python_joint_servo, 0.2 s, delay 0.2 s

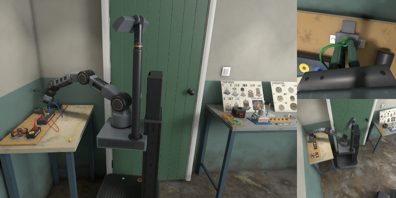R joints 18 57 57 30 47 -63, 717 -141 68, 45 23 -86, 46 -89 0, 11. Torso joints 483. Base. Camera -180 1186 631, 4 -95 -32, -100 -6 5
arm.servo_j([0.312, 1.001, 1.002, 0.519, 0.817, -1.093])
arm.gripper.move(0.011)
torso.move(0.483)
base.move(0.000, 0.000, 0.000)

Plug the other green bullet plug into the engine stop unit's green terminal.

arm.servo_j([0.310, 1.016, 0.993, 0.496, 0.821, -1.074])
arm.gripper.move(0.000)
torso.move(0.482)
